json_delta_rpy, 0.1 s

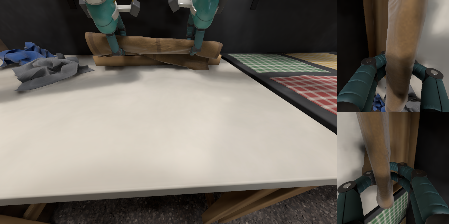R 617 -106 79, 67 0 -75, 75 0 67, 13, tips 0 -32 145, 12 -1 145, -12 -1 145. L 614 126 71, 67 1 -74, -74 0 -67, 0, tips 0 20 142, 12 6 143, -12 6 143. Base. Head -3 40. Camera 186 -4 143, 77 -4 -64, -5 -100 0

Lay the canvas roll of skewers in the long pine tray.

{"right": {"position": {"x": 5.0, "y": -0.3, "z": 0.8}, "grip": 0.00}, "left": {"position": {"x": 5.4, "y": -0.1, "z": 0.3}, "rotation": {"roll": 0.2, "pitch": -0.7, "yaw": 0.0}}}
